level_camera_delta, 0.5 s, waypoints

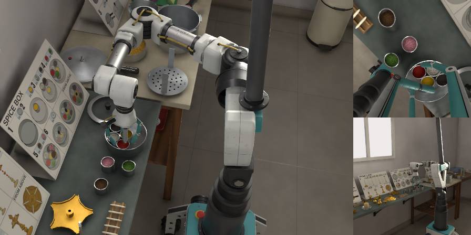R -76 1415 1075, -1 100 -1, -18 1 98, 72, tips 0 53 155, 31 18 200, -33 19 199. Camera 1479, 6 76 65, 100 -8 0

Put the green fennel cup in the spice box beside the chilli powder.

R530499421501463499499t500500500i500500500m500500500
